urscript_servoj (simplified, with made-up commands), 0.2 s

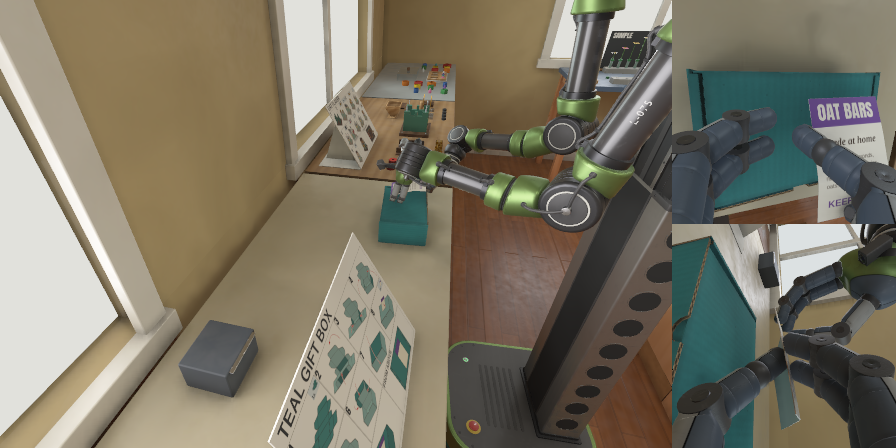R joints 43 -15 92 46 -89 -100, 398 -220 993, 59 81 -6, 11 -1 99, 0, tips 0 -5 145, 12 7 146, -12 10 147. L joints -31 5 88 55 -60 99, 473 -141 997, 19 -37 -91, -8 -93 36, 11, tips 0 15 145, 12 -14 146, -12 -14 146. Torso joints 823. Base. Camera 460 844 1554, 17 -81 -57, -98 -19 -3
right: servoj([0.7491, -0.2632, 1.5986, 0.7988, -1.5497, -1.7512])
right: rq_move(255)
right: set_thumb([0.000, -0.005, 0.145])
right: set_index([0.012, 0.007, 0.146])
right: set_middle([-0.012, 0.010, 0.147])
left: servoj([-0.5387, 0.0865, 1.5364, 0.9683, -1.0392, 1.7216])
left: rq_move(232)
left: set_thumb([0.000, 0.015, 0.145])
left: set_index([0.012, -0.014, 0.146])
left: set_middle([-0.012, -0.014, 0.146])
set_torso([0.823])
set_base([0.000, 0.000, 0.0000])

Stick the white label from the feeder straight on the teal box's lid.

right: servoj([0.7039, -0.2074, 1.5562, 0.7689, -1.6302, -1.5827])
right: set_thumb([0.000, 0.000, 0.143])
right: set_index([0.012, 0.001, 0.143])
right: set_middle([-0.012, 0.005, 0.145])
left: rq_move(231)
left: set_index([0.012, -0.014, 0.147])
left: set_middle([-0.012, -0.014, 0.147])
